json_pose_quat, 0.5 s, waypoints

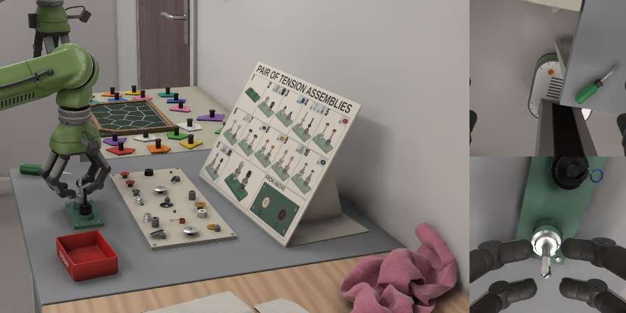R 377 -119 31, -3 7 -100, -94 -35 0, 20, tips 18 -18 131, 18 18 131, -18 17 131, -18 -17 131. L 369 198 201, -1 0 -100, 20 -98 0, 126, tips 18 74 147, 18 -74 147, -18 -74 147, -18 74 147. Base. Camera 261 -1535 587, 28 90 -32, 96 -29 2
{"right": {"position": [0.377, -0.119, 0.031], "rotation": [0.019, -0.820, 0.572, 0.030], "gripper": 0.020, "thumb": [0.018, -0.018, 0.131], "index": [0.018, 0.018, 0.131], "middle": [-0.018, 0.017, 0.131], "ring": [-0.018, -0.017, 0.131]}, "left": {"position": [0.369, 0.198, 0.201], "rotation": [0.001, -0.995, -0.102, 0.003], "gripper": 0.126, "thumb": [0.018, 0.074, 0.147], "index": [0.018, -0.074, 0.147], "middle": [-0.018, -0.074, 0.147], "ring": [-0.018, 0.074, 0.147]}, "base": [0.000, 0.000, 0.000]}

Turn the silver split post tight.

{"right": {"position": [0.367, -0.131, 0.032], "rotation": [0.007, -0.984, 0.175, 0.035], "gripper": 0.019, "ring": [-0.018, -0.018, 0.131]}, "left": {"rotation": [0.001, -0.995, -0.099, 0.002]}}
